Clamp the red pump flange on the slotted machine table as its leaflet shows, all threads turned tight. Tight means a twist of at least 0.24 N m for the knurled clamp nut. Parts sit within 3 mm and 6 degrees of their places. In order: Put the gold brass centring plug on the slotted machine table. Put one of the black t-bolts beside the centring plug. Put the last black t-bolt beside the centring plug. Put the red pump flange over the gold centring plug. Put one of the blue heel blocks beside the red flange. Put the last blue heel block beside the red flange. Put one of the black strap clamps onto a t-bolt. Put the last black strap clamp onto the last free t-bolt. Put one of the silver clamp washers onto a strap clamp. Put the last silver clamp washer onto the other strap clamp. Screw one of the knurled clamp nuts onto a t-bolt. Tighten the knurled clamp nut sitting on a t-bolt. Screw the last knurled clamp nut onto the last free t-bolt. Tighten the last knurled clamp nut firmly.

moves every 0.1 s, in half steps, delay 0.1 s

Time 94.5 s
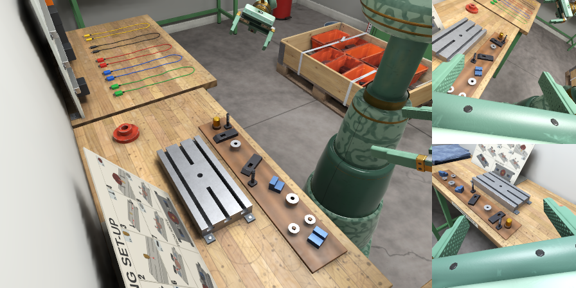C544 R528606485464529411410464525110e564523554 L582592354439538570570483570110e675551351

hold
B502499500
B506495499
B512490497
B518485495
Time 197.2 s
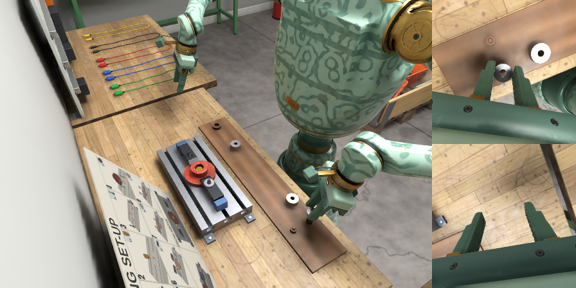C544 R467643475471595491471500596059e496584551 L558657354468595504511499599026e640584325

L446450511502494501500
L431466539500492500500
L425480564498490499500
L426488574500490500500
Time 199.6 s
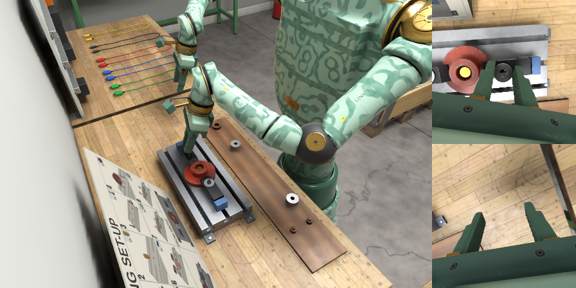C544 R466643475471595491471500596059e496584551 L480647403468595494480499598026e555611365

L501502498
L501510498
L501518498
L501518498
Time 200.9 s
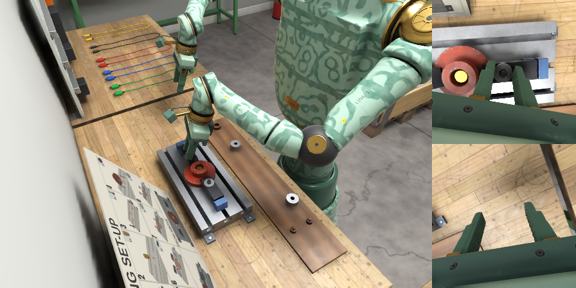C544 R466643475471595491471500596059e496584551 L480653402468595494480499598026e556613365

L500500500
L500500500
L500490500
L500474500
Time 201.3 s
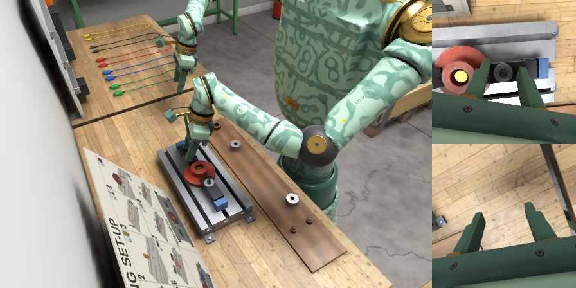C544 R466643475471595491471500596059e496584551 L480653402468595494480499598039e556613365

L513464494504488498500
L537460483509468496500
L559468473514450497504
L572480467517438496500
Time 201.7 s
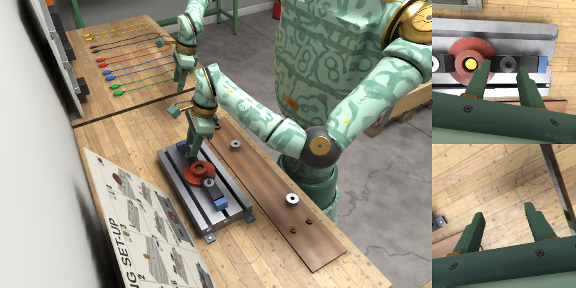C544 R466643475471595491471501596059e496584551 L484646400470595494466495594039e557612363

L579488464519432493500
L579490464519430493500
L579492464519428493503e541496450
L580494465517428492500e543490446
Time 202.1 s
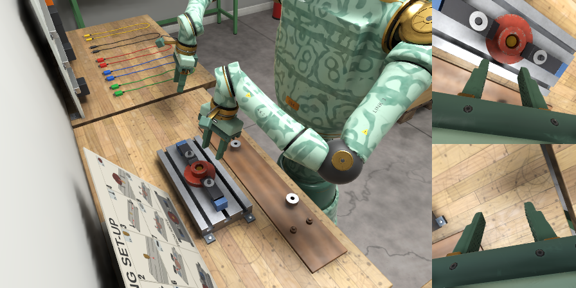C544 R466643475471595491471501596059e496584551 L502643392477597494422486561046e567613351

L581496463517428492500e545484443
L581498463514428492500e550478442
L580502465514428492500
L580502465511428493500
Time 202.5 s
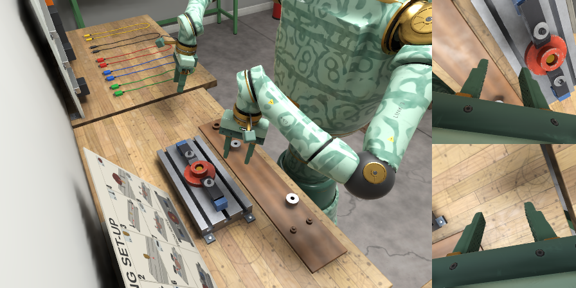C544 R466643475471595491471501596059e496584551 L518643384485599495402485513046e577609339

L581506463510428492504
L581508463511428490500
L580510465511428490500e568480462
L580510465508428491500e572482467
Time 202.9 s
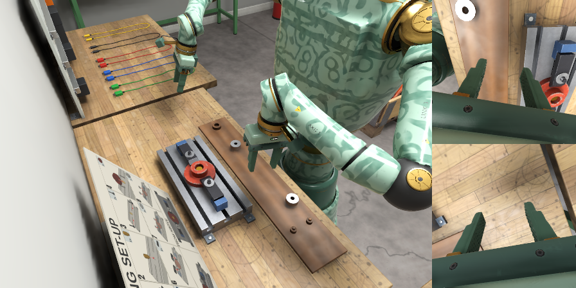C544 R466643475471595491471501596059e496584551 L535644377492600497408492463050e591604330

L579512467508428491500e577480470
L577518468508430491500e580480474
L561532474507444493500
L538554484503466495500
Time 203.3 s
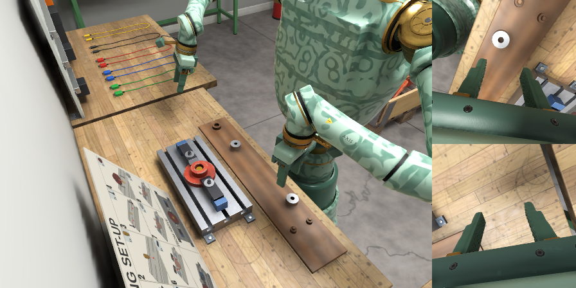C544 R467643475471595491471501596059e496584551 L549649371499600500435499424050e606601325

L519560493501484498500
L507550497
L503530499
hold
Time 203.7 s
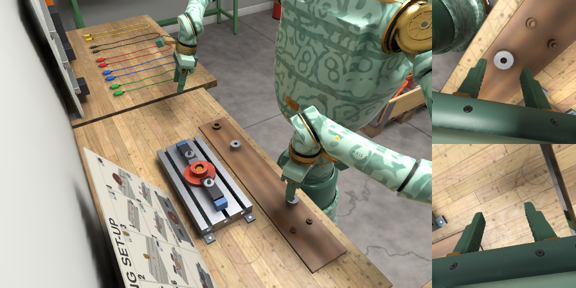C544 R467643475471595491471500596059e496584551 L552659370500600501441500419050e611605327

L500502500
hold
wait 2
L499510502
L499522502
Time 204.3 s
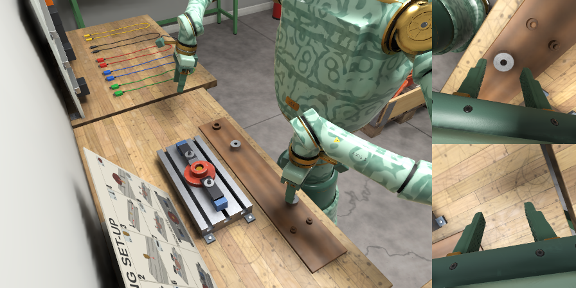C544 R467643475471595491471500596059e496584551 L552659369499600501440500420050e611605327

L502532501
L502534501500500500497
L500530500
L500522500
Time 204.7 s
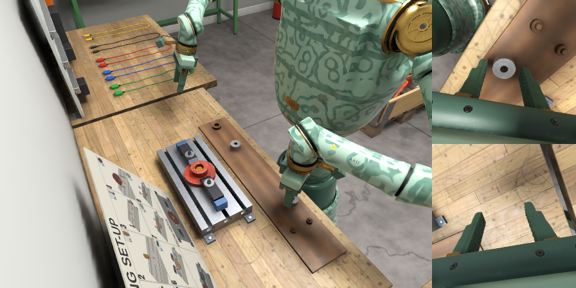C544 R467643475471595491471500596059e496584551 L552666370500600501441500420047e612608329

L500512500
L502504501500500500460
L502500501500500500460
L500500500500500500490
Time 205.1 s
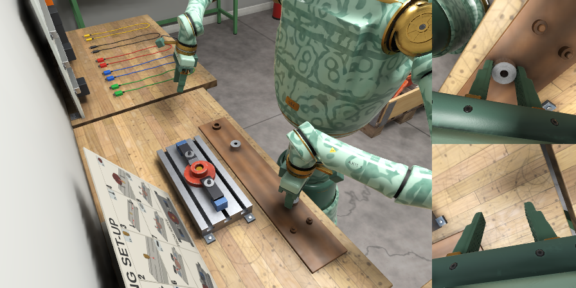C544 R467643475471595491471500596059e496584551 L552668370500600501441500420033e613609330

L500500500500500500490
L500496500500500500490
L500482500
L500464500
L500444500
L500430500
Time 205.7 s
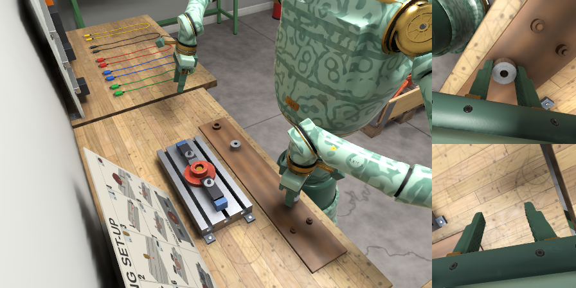C544 R467643475471595491471500596059e496584551 L552665370500600501441500420033e612608329

L496422502500496500500
L487424506501490498500
L462438516501470498500
L435456528500448500500e412490509
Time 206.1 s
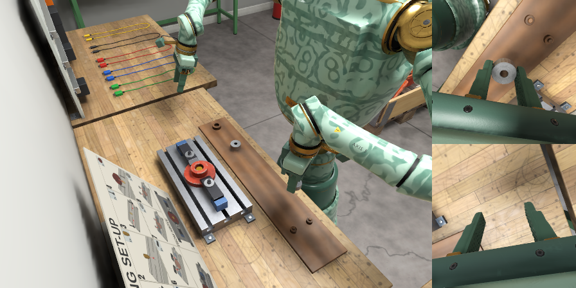C544 R467643475471595491471500596059e496584551 L550648370500600501445501416033e604599324

L416474537500434500500e399498519
L409484540500430500500e397494526
L409490540500428500500e403490531
L409492540499426502500e410488536
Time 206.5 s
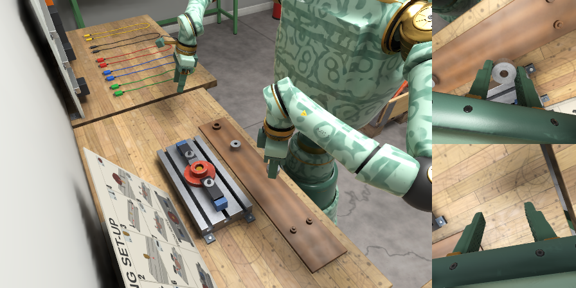C544 R466643475471595491471500596059e496585551 L535643377501600501482501402033e588598328

L409494540499426502500e414488541
L409496540501426503500e419486544
L409498540501426503500e424486550
L409500540501426503500e429488555
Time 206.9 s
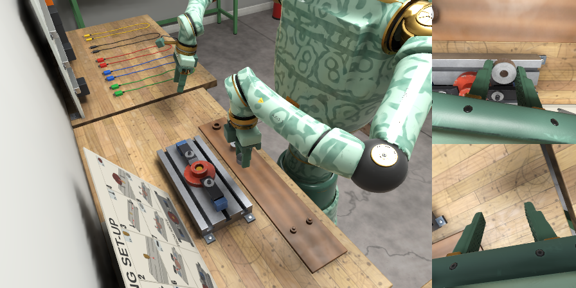C544 R467643475471595491471500596059e496584551 L516642385501600500534500406033e569595336

L409502540501426503500e432490561
L410506538501428503500
L411508537499430502500
L416508537501432503500
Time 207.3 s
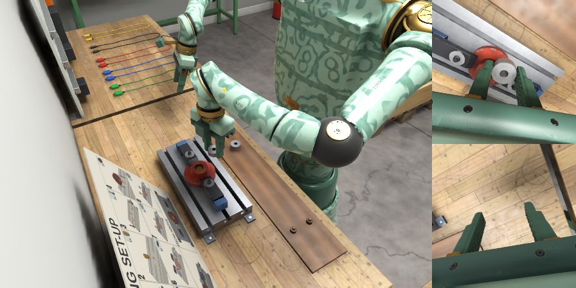C544 R466643475471595491471500596059e496584551 L495643394501600500580499441033e551591352

L432504531501444503500
L451504522501460503500
L472504511499476502500
L485502505499486502500
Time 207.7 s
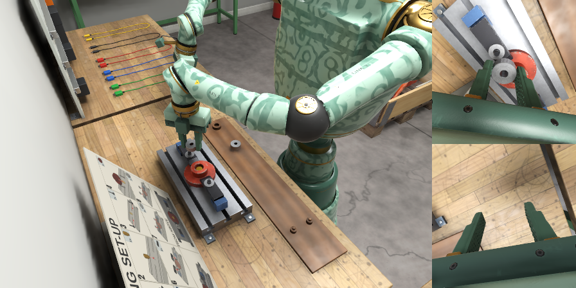C544 R466643475471595491471500596059e496584551 L483644400501600500596499471033e545589362

L493500503
L497500501502498501500
hold
hold
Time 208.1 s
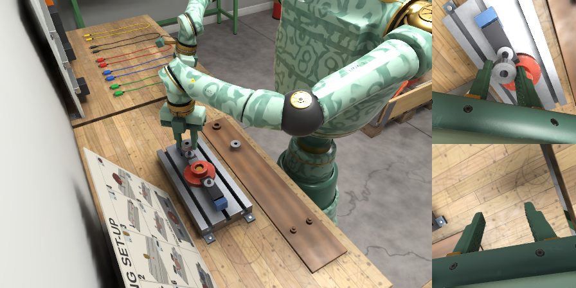C544 R466643475471595491471500596059e496584551 L481644401500600500597500477033e543589364

L503510507
L504522512
L504526512
L503520507
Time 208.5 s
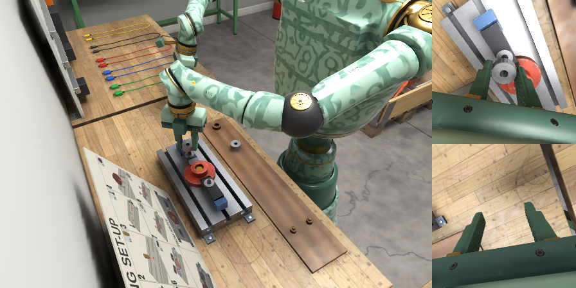C544 R466643475471595491471500596059e496584551 L481647402500600501597500477033e544591365

L502516501
L500510500
L502506501
hold
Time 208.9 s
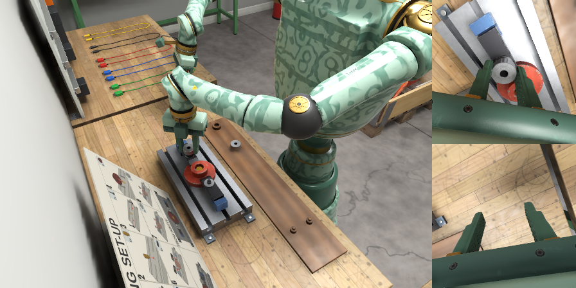C544 R467643475471595491471500596059e496584551 L481650402500600500597500477033e544592366

hold
hold
L500502500500524500500
L500502500500552500500
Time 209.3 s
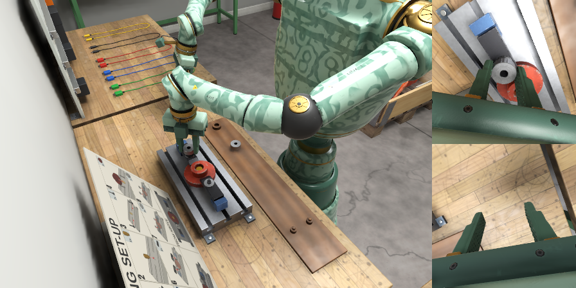C544 R467643475471595491471500596059e496584551 L481651403500600500597500476033e544592366

L500502500500582500500
L502502501500602500500
L502502501500612500500
L500502500500614500500
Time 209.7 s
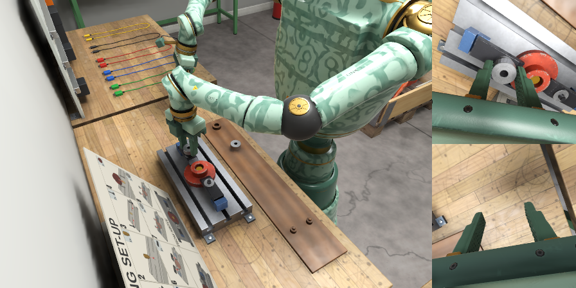C544 R467643475471595491471500596059e496584551 L481651403500600500566500424033e544594366

L501502498500614500500
L501502498500614500500
L501502498500614500500
L501502498500614500500
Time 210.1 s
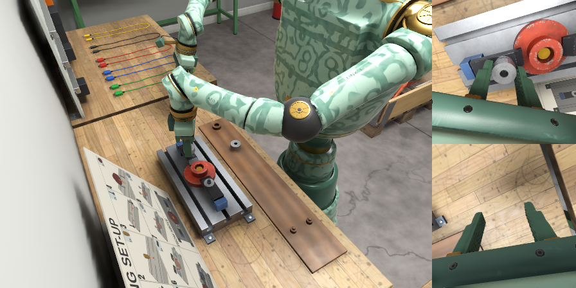C544 R467643475471595491471500596059e496584551 L481651403500600501491501400033e545596367

L501502498500614500500
L501502498498614499500
L501502498498614499500
L501502498500614500500
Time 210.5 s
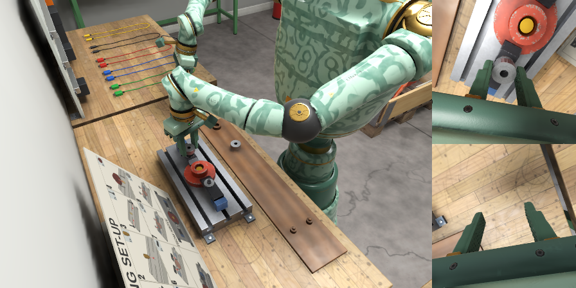C544 R467643475471595491471500596059e496584551 L481651403500600501416500446033e545597368

L501502498500614500500
L501502498499614502500
L501502498499614502500
L501502498500614500500
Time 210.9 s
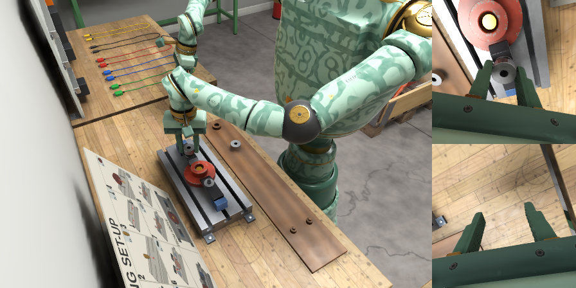C544 R467643475471595491471500596059e496584551 L481651403500600501401500514033e545598368

L501502498500614500500
L501502498499612502500
L501502498499612502500
L501502498500614500500
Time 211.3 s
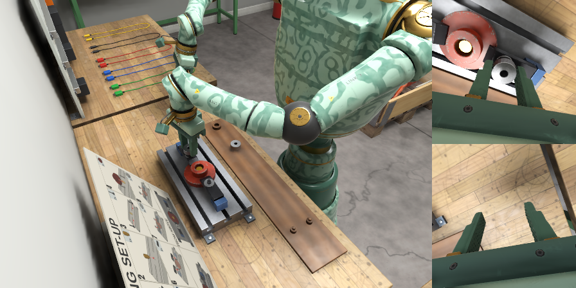C544 R467643475471595491471500596059e496584551 L481651403500600501442499581033e546600369

L501502498500614500500
L501502498500614500500
L501502498500612500500
L500502500500610500500
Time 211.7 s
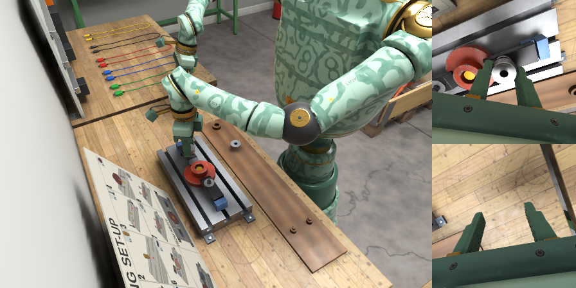C544 R467643475471595491471500596059e496584551 L481651403500600501519499598033e546601370

L500502500499592502500
L503502499500570500500
L501502498500540500500
hold
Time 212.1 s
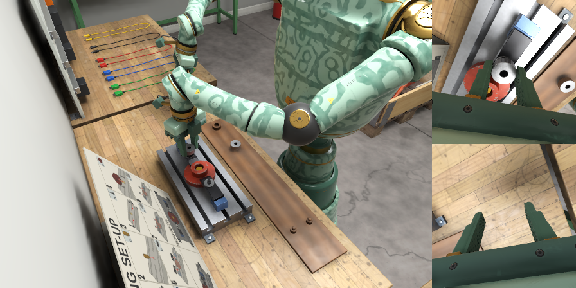C544 R466643475471595491471500596059e496584551 L481651403500600500571500570033e546601370

L501502498500502500500
hold
L501502498500500500510
hold
hold
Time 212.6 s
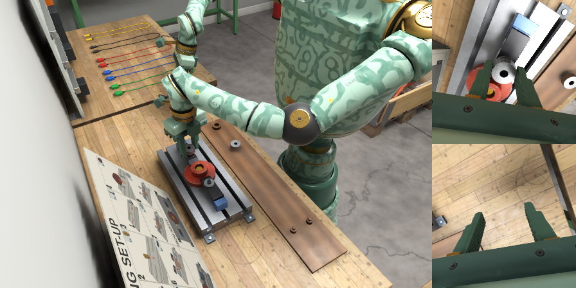C544 R467643475471595491471500596059e496584551 L481651403500600500573500568041e546601370

hold
L502498501500496500500
L502498501500476500500
L500498500500450500500
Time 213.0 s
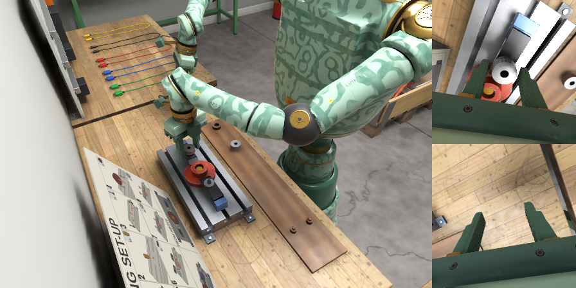C544 R467643475471595491471500596059e496584551 L481651403500600500572500570043e546601370

L500498500500422500500
L500500500500404500500
L502500501500394500500
L502500501500392500500
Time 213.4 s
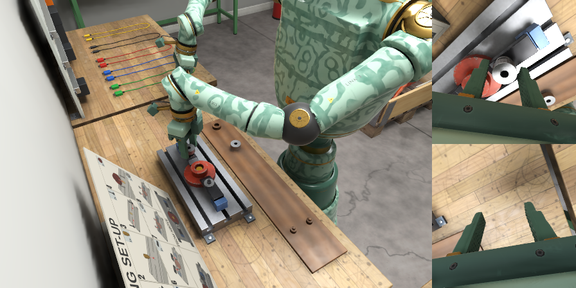C544 R466643475471595491471500596059e496584551 L481651403500600500522500598043e546601370

L502498501500392500500
L500498500500392500500
L500498500500390500500e499500502
L500500500500390500500
